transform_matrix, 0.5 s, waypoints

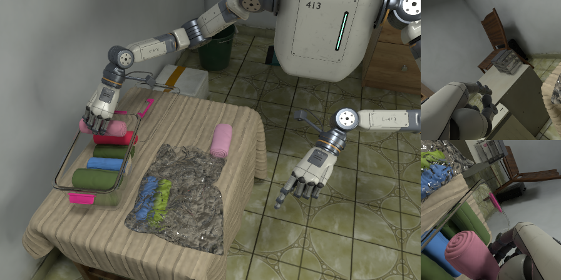R 328 -576 695, 7 -40 -91, 98 19 0, 27, tips 16 23 125, 21 65 126, 4 65 125, -13 59 123, -28 59 109. L 428 22 708, 33 -12 -94, -87 35 -35, 0, tips 32 -78 94, 29 -110 121, 5 -40 64, -10 -38 58, -22 -38 55. Camera 979 1 1458, -65 -23 -72, -31 95 -2
right matrix: -0.176 0.982 0.074 0.328 0.896 0.191 -0.400 -0.576 -0.407 -0.004 -0.913 0.695; gripper: 0.027; thumb: 0.016 0.023 0.125; index: 0.021 0.065 0.126; middle: 0.004 0.065 0.125; ring: -0.013 0.059 0.123; little: -0.028 0.059 0.109
left matrix: -0.372 -0.866 0.334 0.428 -0.928 0.353 -0.117 0.022 -0.017 -0.354 -0.935 0.708; gripper: 0.000; thumb: 0.032 -0.078 0.094; index: 0.029 -0.110 0.121; middle: 0.005 -0.040 0.064; ring: -0.010 -0.038 0.058; little: -0.022 -0.038 0.055

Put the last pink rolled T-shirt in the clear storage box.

right matrix: -0.186 0.980 0.077 0.321 0.897 0.201 -0.394 -0.577 -0.401 -0.004 -0.916 0.665; gripper: 0.006; thumb: 0.016 0.045 0.119; index: 0.020 0.054 0.122; middle: 0.004 0.058 0.123; ring: -0.012 0.058 0.121; little: -0.028 0.060 0.109
left matrix: -0.377 -0.867 0.324 0.428 -0.926 0.359 -0.117 0.022 -0.015 -0.344 -0.939 0.708; thumb: 0.032 -0.079 0.095; ring: -0.010 -0.037 0.059; little: -0.022 -0.037 0.055
